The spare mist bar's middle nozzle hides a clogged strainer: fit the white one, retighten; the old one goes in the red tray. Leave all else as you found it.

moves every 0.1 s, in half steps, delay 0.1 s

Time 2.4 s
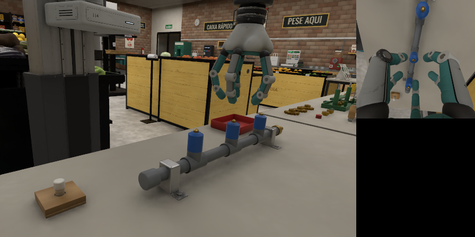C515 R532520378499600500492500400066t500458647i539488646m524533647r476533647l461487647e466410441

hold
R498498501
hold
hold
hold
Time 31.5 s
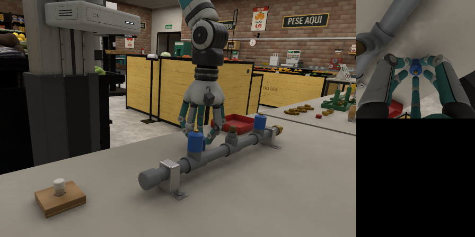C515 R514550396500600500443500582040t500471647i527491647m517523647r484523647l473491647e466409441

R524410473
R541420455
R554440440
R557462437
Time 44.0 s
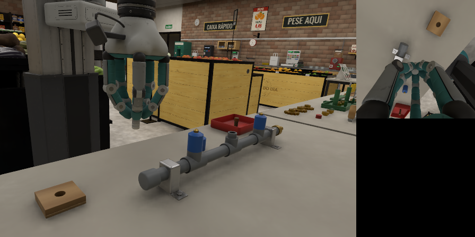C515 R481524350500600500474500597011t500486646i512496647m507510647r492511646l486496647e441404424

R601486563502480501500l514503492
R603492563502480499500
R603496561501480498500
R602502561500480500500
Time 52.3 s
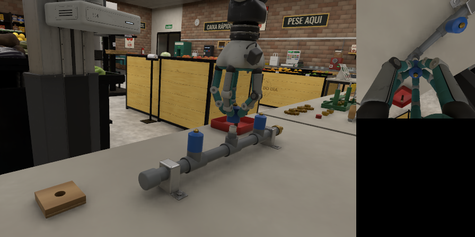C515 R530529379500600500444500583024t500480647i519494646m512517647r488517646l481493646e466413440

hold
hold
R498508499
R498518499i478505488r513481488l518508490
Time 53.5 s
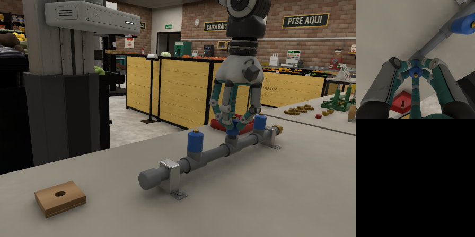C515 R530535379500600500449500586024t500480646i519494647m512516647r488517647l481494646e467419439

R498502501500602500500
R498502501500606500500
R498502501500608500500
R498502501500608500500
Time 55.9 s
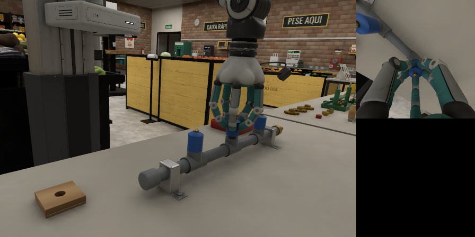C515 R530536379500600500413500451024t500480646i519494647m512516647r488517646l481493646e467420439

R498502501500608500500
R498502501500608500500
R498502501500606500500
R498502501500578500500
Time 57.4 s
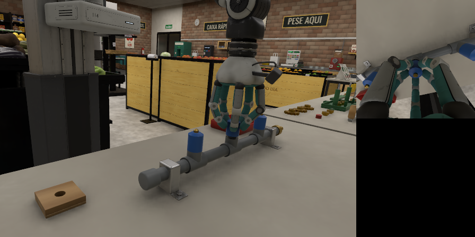C515 R530536379500600500412500547029t500478647i521494647m513518647r486519646l478493646e467419439

R498498501500398500500r497505500
R498498501500396500500i504498500m502503500r498503500l497499500
R498498501500396500500t500499500i501500500
R498496501500394500500
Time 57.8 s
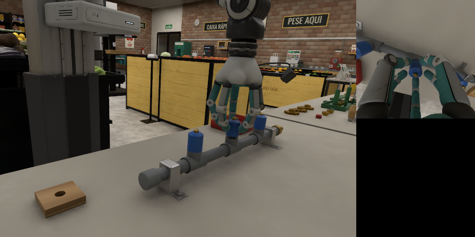C515 R530536379500600500404500473042t500471647i527491647m517523647r483523646l473491646e467420439

R499496502500394500500
R500498500500394500500
R498498499501396498500
R498498501501396498500
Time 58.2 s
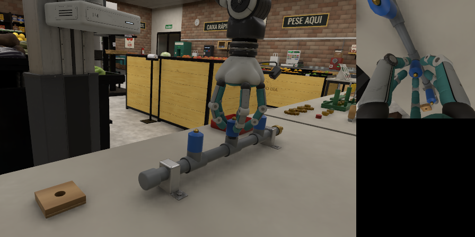C515 R530536379500600500452500412042t500471647i527491647m517523647r483523646l473491646e467420439

R498498501500394500500
R498498501500394500500
R498498499500396500500
R498496499500396500500
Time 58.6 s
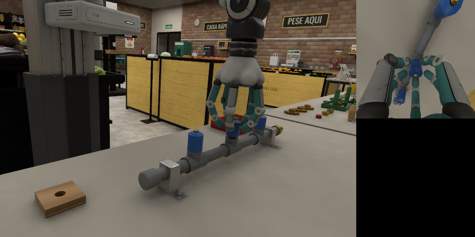C515 R530536379500600500529500404042t500471647i527491647m517523647r483523646l473491646e467419439

R498498501500394500500
R498498501500394500500
R498498501500394500500
R498498501500396500500
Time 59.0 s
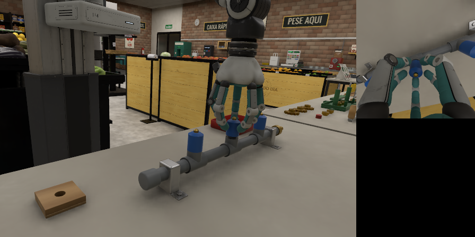C515 R530536379500600500589500454042t500471647i527491647m517523647r483523646l473491646e467419439

R498498501500396500500
R499496502500394500500
R499496502500394500500
R498498499500394500500
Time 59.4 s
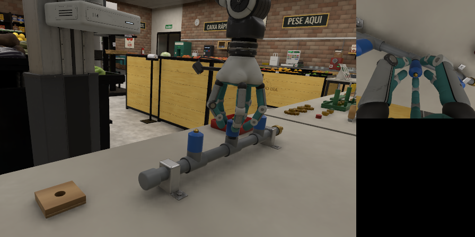C515 R530536379500600500595500532042t500471647i527491647m517523647r483523646l473491646e467419439

R498498499500396500500
R498498501500396500500
R498498501501394498500
R498498501501394498500
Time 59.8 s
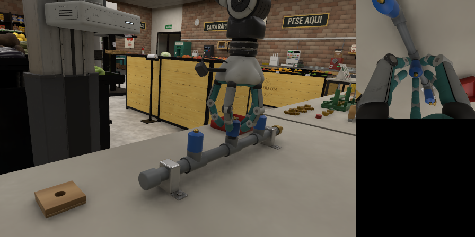C515 R530536379500600500544500590042t500471647i527491647m517523647r483523646l473491646e467419439

R498498501500396500500
R498498501498396499500
R498498501500394500500
R498496501500422500500
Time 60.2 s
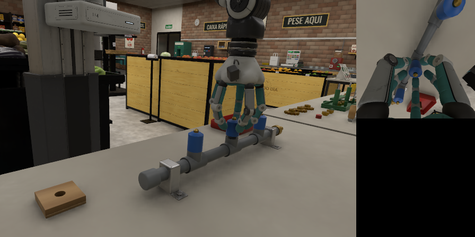C515 R530536379500600500467500594042t500471647i527491647m517523647r483523646l473491646e467419439

R500498500500466500500
R498498499
R498498501
Rt500501500i499500500m500499500
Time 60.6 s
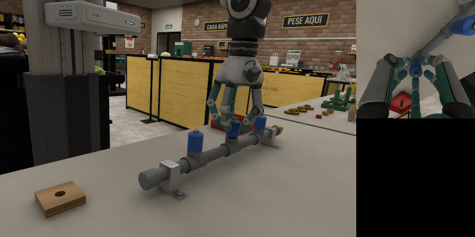C515 R530536379499600500444500583042t500471647i527491647m517523647r483523646l473491646e467420439

Rt500505500i496501500m497496500r502497500l503501500
R498500501t500506500i495501500m497495500r503496500l504502500
Rt500506500i495502500m497495500l504502500
Rt500506500i495502500m496495500r503496500l505502500
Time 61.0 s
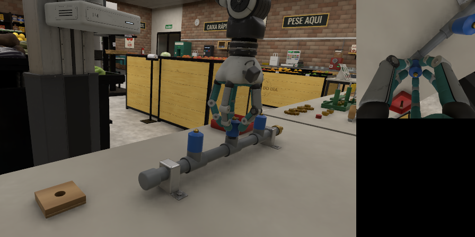C515 R530536379500600500444500583033t500476647i524492647m514520647r485521647l476492647e467419439

Rt500506500i495502500m496495500r503496500l505501500
Rt500500499i494502499m496495499r503496500l505501500
R498500501500526500500i499500499m499499499r502498500l501500500
R498500501500570500500t500509496i491503495m494491494r505493496l509503495
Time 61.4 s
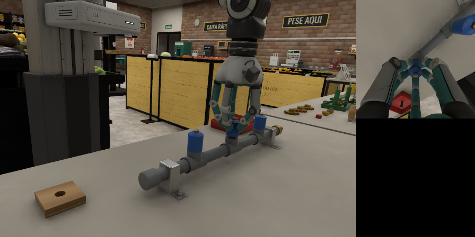C515 R530536379500600500446500584027t500478648i521493648m512517648r487518647l479493648e467419439

R498500501500598500500t500516494i483506491m489485490r509487492l516505491
R498500499500604500500t500519491i478508487m486481486r512483487l521506487
R498498501500604500500
R499498502498606499500r511482488
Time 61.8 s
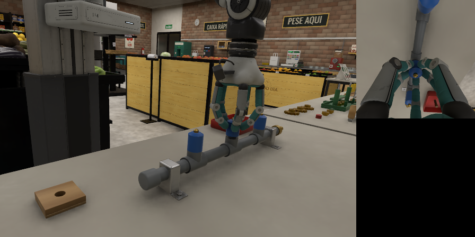C515 R530536379500600500514500599024t500480647i519495646m512516647r489517646l480494646e467420439

R499498502498606499500i480506488m486481487
R498498501500606500500
R498498501501606498500
R498498499501606498500
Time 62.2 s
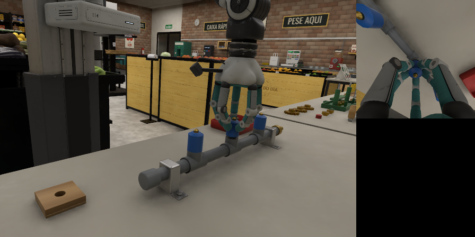C515 R530536379500600500581500559024t500480647i519495646m512516647r488517646l480494646e467419439

R498498499500606500500
R498498499500604500500
R498498501500604500500
R498498501500606500500
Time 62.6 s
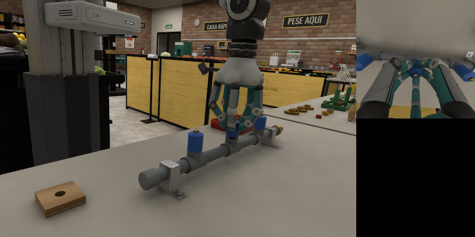C515 R530537379500600500599500483024t500480647i519495646m512516647r488517646l480494646e467420439

R498500499500606500500
R498500499500606500500
R498498501500606500500i479505488r510482488
R498500501498606499500
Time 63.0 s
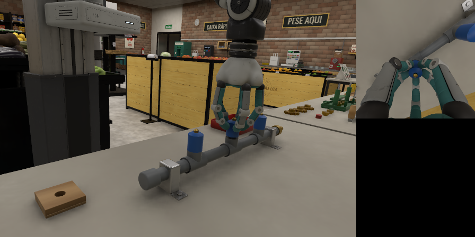C515 R530537379500600500557501418024t500480647i519495646m512516647r488517646l480494646e467420439

R498500501498604499500
R496500501500604500500
R496500501500606500500
R496500501500606500500
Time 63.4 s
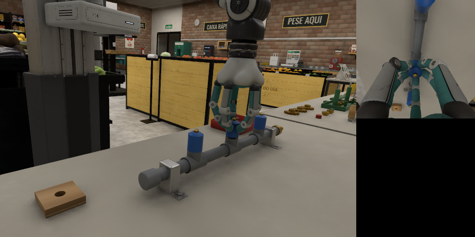C515 R530537379500600500481500402024t500480647i519494646m512516647r488517646l480494646e467420439

R498500501500606500500
R498500501500606500500
R498500501500606500500
R498500501500606500500
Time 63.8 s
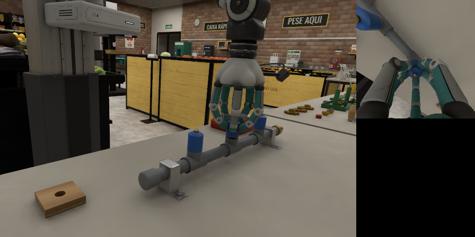C515 R530537379500600500416500445024t500480647i519494646m512516647r488517646l480494646e467420439

R498500501500604500500m486482487r509481488l520505489
R497500503500604500500
R497500503500606500500
R498500501500592500500
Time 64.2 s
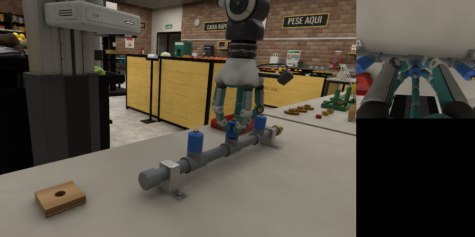C515 R530537379500600500402500521024t500480647i519494646m511516647r488517646l480493646e467420439

R498500501500552500500
hold
R499500502500502500500
hold
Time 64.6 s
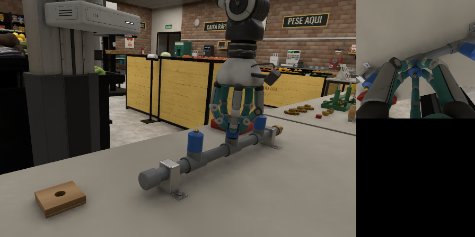C515 R530537379500600500415500552024t500480647i519494646m511516647r488517646l480493646e467420439

hold
R499498502t500511495i486503493m491487493r507487493l514504493
Rt500503499i497501499m498497499r502497499l503501499
Rt500499500i501500500m500501500r500501500l499500500
hold
Rt500499499i500500499m500500499r499500499
R498498501500492500500i500500499m500500499r499500499l499500499
R498498501500456500500t500496500i503499500m502503500r497502500l497499500
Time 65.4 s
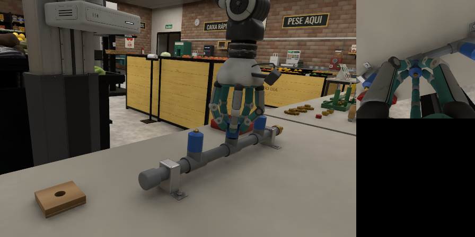C515 R530537379500600500414500552029t500478647i521494647m512518647r487519646l478493647e467420439

R498498501500416500500t500492500i507497500m505507499r495506500l492497500
R499496502500398500500t500494500r497505501
R498496501500396500500i504498500m503503500l497499500
R498496501500394500500i501499500r501500500
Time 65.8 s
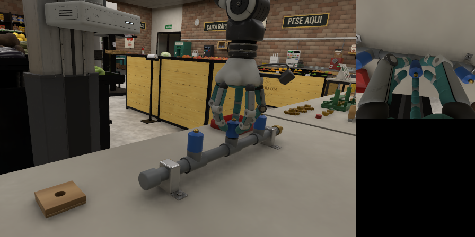C515 R530537379500600500400500493042t500471647i527492647m516524646r483523647l472491646e467420439

R498498499500394500500t500501500l502501500
R498498499500396500500m500499500
R498498501500396500500l501500500
R498498501500394500500
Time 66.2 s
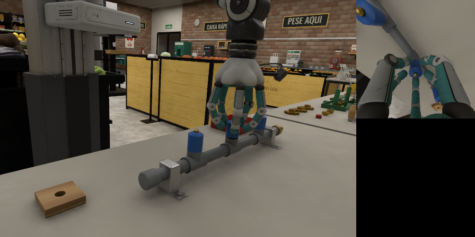C515 R530537379500600500435500424041t500472647i528491647m517524647r484523646l473491646e467420439

R498498501500394500500
R498498501500394500500
R498496499500396500500
R498496499500396500500
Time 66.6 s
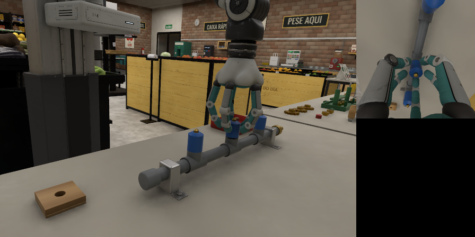C515 R530537379500600500510500400041t500472647i528491647m517523647r484523646l473491646e467419439

R499498502500394500500
R499498502500394500500
R498498501500394500500
R498498501500396500500
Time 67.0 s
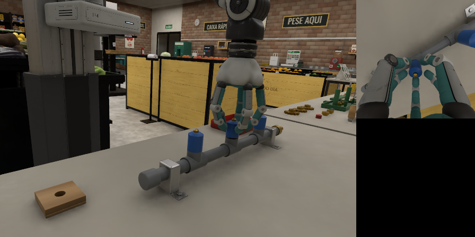C515 R530537379500600500578500437041t500472647i528491647m517523647r484523646l473491646e467419439

R498498501500396500500
R498498501500394500500
R498498499500394500500
R498496499500394500500
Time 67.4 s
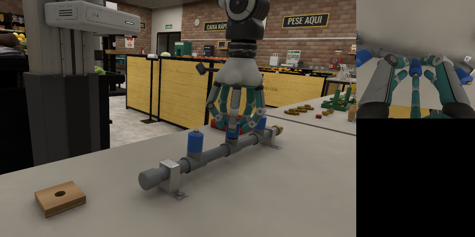C515 R530537379500600500599500512041t500472647i528491647m517523647r484523646l473491646e467419439

R498498501500396500500
R498498501498396499500
R498498501498394499500
R499496502500394500500
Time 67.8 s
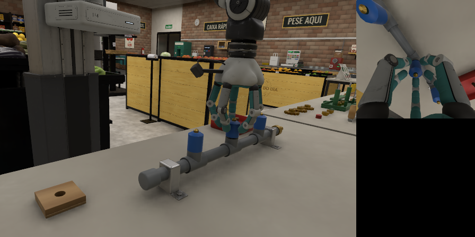C515 R530537379500600500561500579041t500472647i528491647m517523647r484523646l473491646e467420439

R499498502500396500500
R498498501500396500500
R498498501500394500500
R498496499500394500500
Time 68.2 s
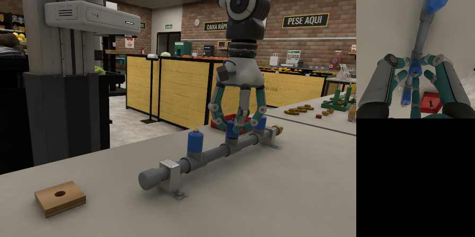C515 R530537379500600500486500599041t500472647i528491647m517523647r484523646l473491646e467420439

R498498501500422500500
R498498501500466500500
hold
hold
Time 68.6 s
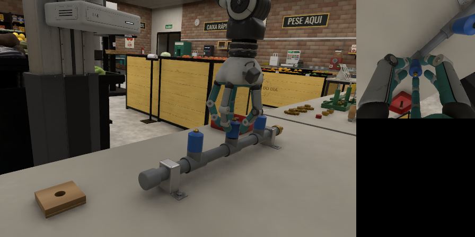C515 R530536379499600500444500583041t500472647i528491647m517523647r484523646l473491646e467420439

Rt500501500
R498500499t500505500i496501500m498497500r502497500l503501500
R498502499t500506500i495502500m497496500r503496500l504502500
Rt500506500m497496500l504502500
Rt500506500i495502500m497496500r503496500l504502500
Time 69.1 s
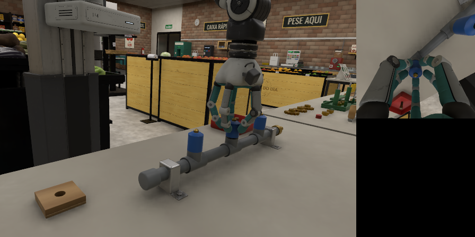C515 R530537379499600500444499583033t500477647i524492647m515521647r486520647l476492646e467420439

Rt500506500i495502500m497496500r503496500l504501500
R498498501500506500500t500501499i495501500m497496500r503496500l505501500
R498498501500544500500i497501500m499499500r500500499l501500500
R498500501500584500500t500509496i492503496m495493496r505492496l508502496
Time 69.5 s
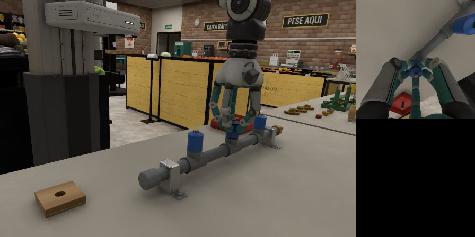C515 R530537379499600500449500586028t500479648i520493648m513518648r487518648l479493647e467420439

R498500501500602500500t500516493i485506491m490487491r509486491l515505491
R499498502498604499500t500519491i479508487m486482487r513481488l521506488
R499498502498606499500r512481487
R499498502500606500500t500517491i481507488l519505489
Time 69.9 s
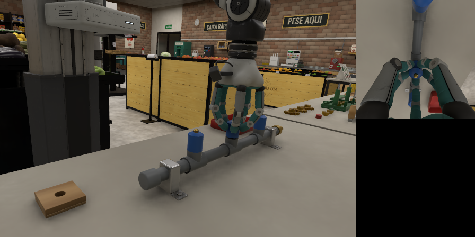C515 R530537379500600500522500597025t500481647i519493646m512517647r489518646l481494646e467420439

R499498502501606498500
R499498502501604498500r511481488
R499498502500604500500
R499498502500606500500
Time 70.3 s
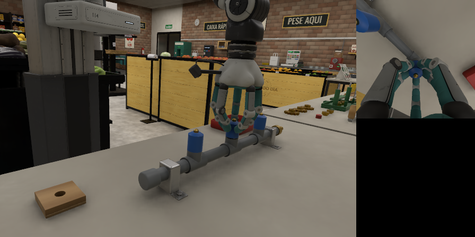C515 R530537379500600500585500552024t500481647i519493646m512517647r489518646l481494646e467420439

R499498502500606500500
R500498500500606500500
R500498500500606500500
R500498500498606499500i481508488l518506489
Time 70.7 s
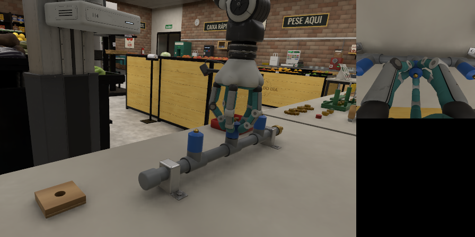C515 R530537379499600500597501475024t500481647i519493646m512517647r488517646l481494646e467421439

R500498500498606499500
R498498499501604498500
R498498499501604498500
R498498499500606500500
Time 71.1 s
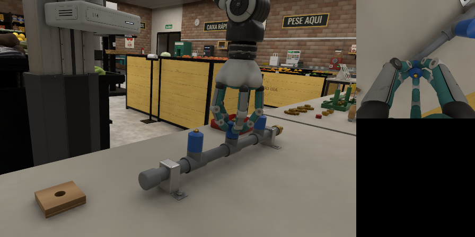C515 R530537379500600500550500414024t500481647i519494646m512517647r488517646l480494646e467421439

R498498499500606500500
R498498499498606499500
R498498499498606499500i482509488r510480488
R498500499500606500500
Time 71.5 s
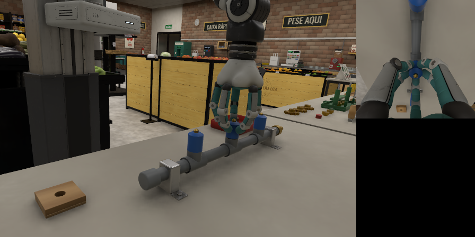C515 R530538379500600500473500404024t500481647i519494646m512517647r488518646l480494646e467420439

R496500499500606500500
R496498501500604500500
R496500501500604500500
R496500501500606500500
